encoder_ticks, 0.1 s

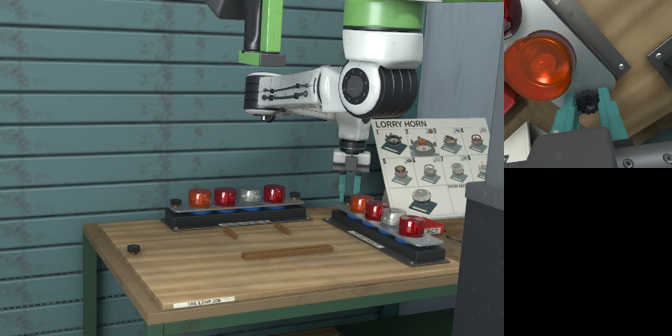R joints -13 82 98 78 -84 -81 147, 801 -260 78, 0 0 -100, 54 84 0, 26. Torso joints 485. Base. Camera -745 737 511, 89 -41 -20, -41 -91 5
1898,2984,3165,2940,1093,1131,3716,26,485,0,0,2048

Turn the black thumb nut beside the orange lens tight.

1898,2984,3165,2940,1093,1131,3722,41,485,0,0,2048
